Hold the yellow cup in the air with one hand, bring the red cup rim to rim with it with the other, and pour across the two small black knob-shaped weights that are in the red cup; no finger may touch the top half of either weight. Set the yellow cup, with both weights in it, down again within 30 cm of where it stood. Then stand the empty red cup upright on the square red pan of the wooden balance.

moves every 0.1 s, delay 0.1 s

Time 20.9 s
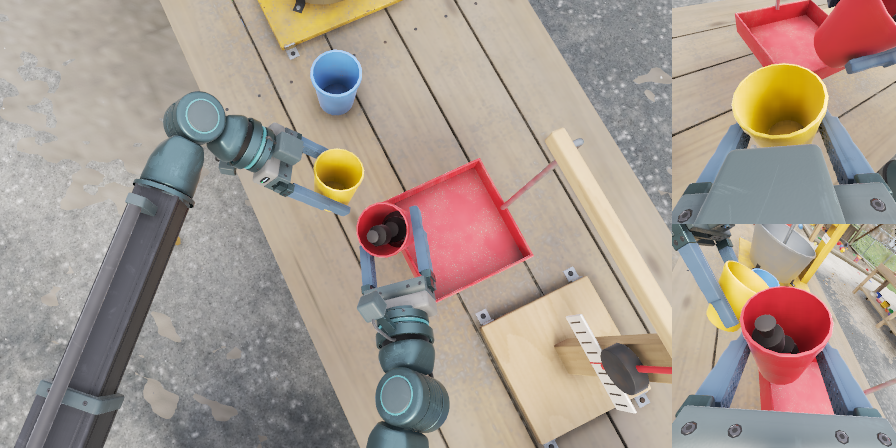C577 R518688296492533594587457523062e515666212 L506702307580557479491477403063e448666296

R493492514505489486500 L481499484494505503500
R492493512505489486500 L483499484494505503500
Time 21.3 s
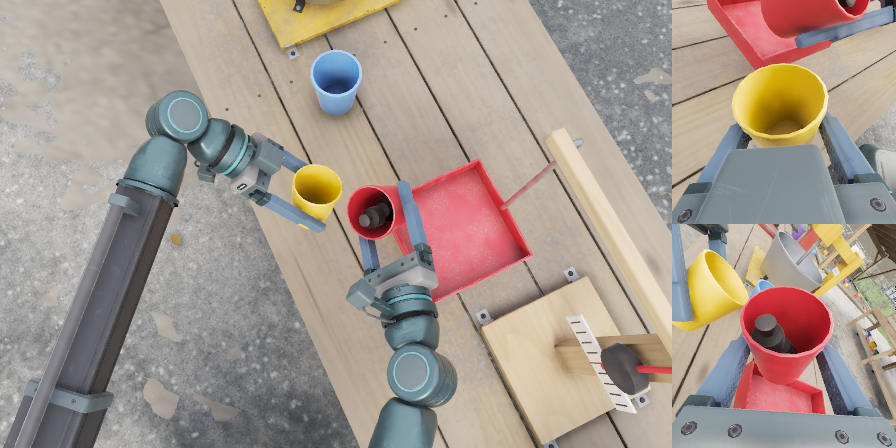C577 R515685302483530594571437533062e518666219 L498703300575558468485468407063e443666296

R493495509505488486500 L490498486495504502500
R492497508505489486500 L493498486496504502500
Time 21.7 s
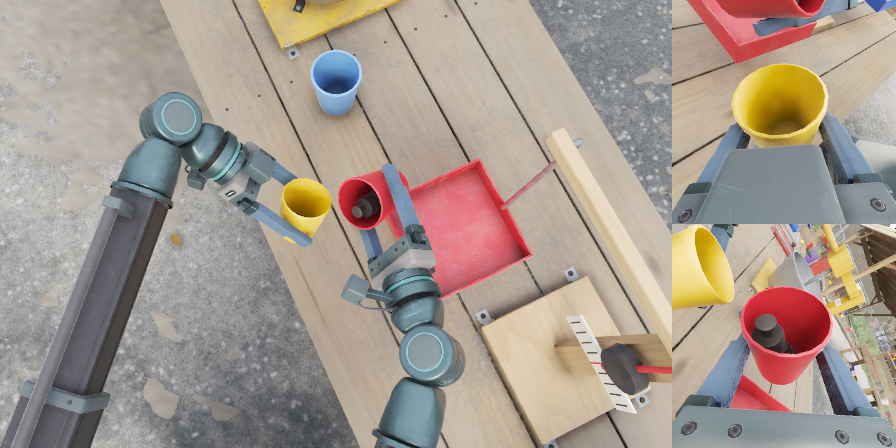C577 R512685307473528592549422539062e520666224 L494703295571558460481461410063e441666296

R492498507504489486500 L501497487496504502500
R493499506504489486500 L504497487496503502500
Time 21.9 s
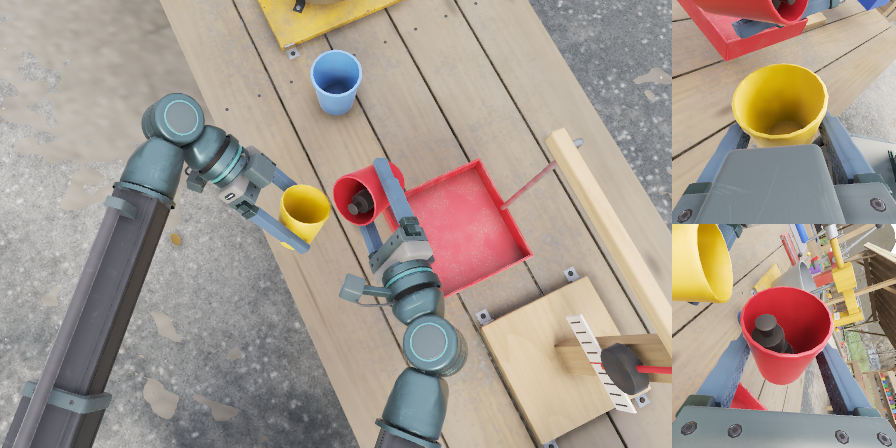C577 R510685308468529590537416540062e521666227 L493703292569558456479458412063e442666295

R493500506504489486500 L506496488496503502500
R493500505504490487500 L508496489497503502500
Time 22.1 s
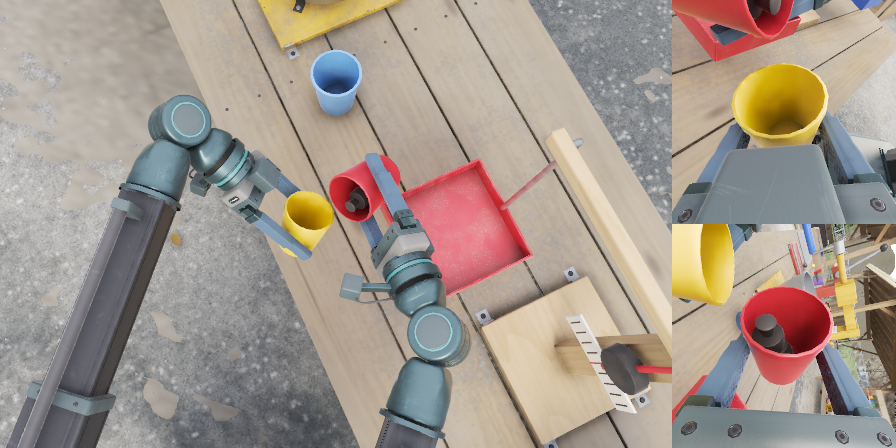C577 R508685310464529588525412539062e523666230 L494703289567557452478455414063e444666295

R494500505504491488500 L509497489497503502500
R495499503505492487500 L508497491
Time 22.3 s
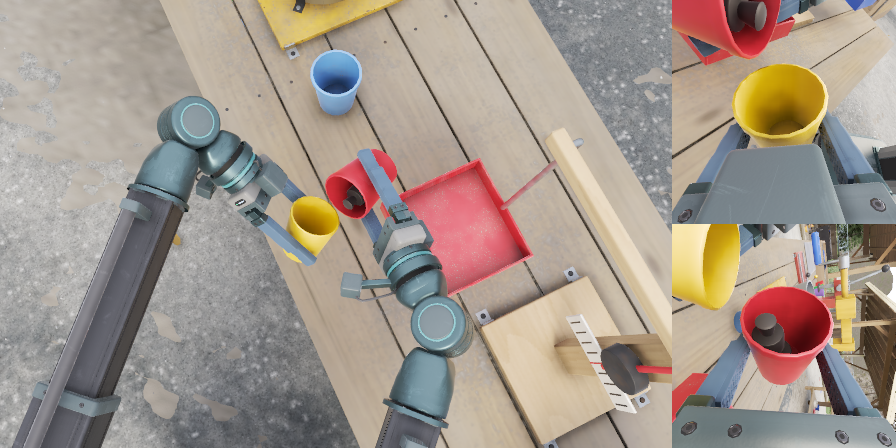C577 R507686311460530586513408538062e524666232 L496703287565557449476452415063e446666295

R496497501506494486500 L507496494499501501500
R496495498508497486500 L503496496
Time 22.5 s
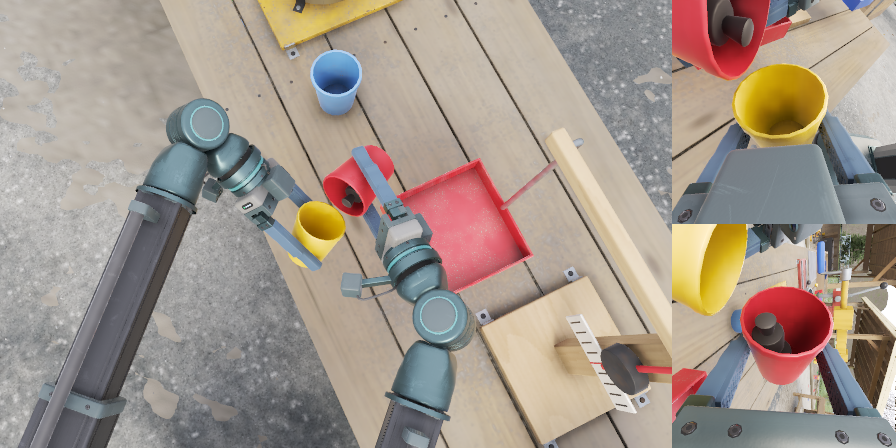C577 R506686312458531585502406535062e524666234 L498702285564557448476451416063e449666294

R497493496509499486500
R497493495509499486500
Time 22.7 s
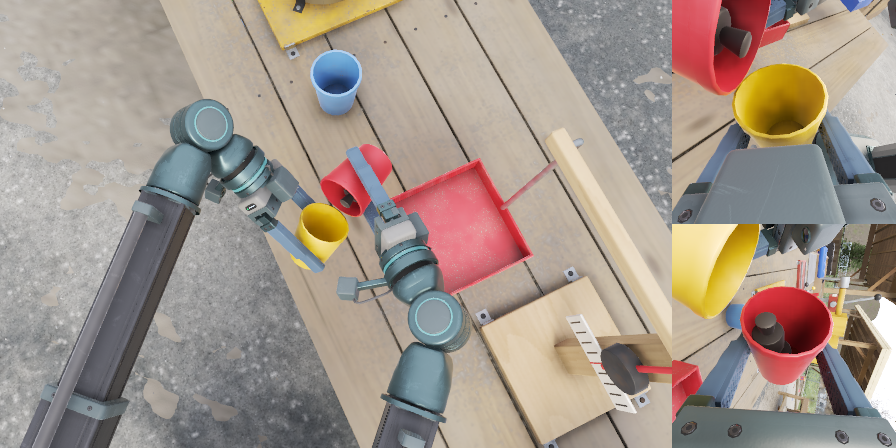C577 R505685312460530587491405529062e523666234 L499702285563557448476450417063e450666294

R497493495509499486500
R497493495508500486500
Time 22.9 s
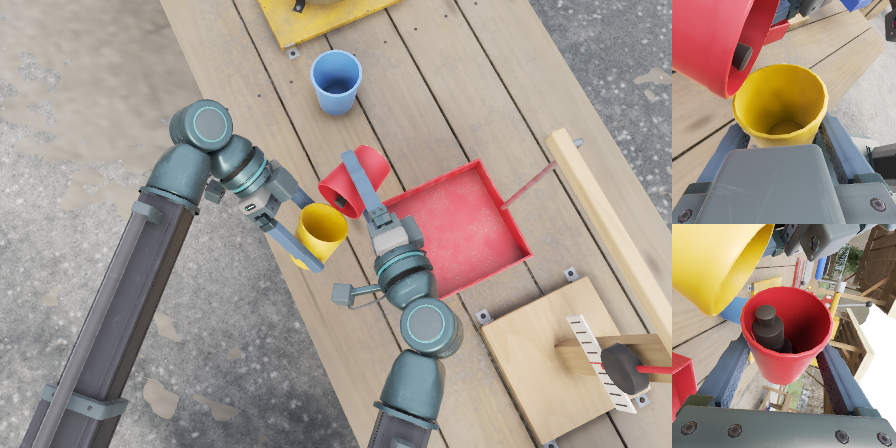C577 R505684311463528589477405521062e520666231 L499702285563557448476450417063e450666294

R497493495507501487500
R497494496506501488500
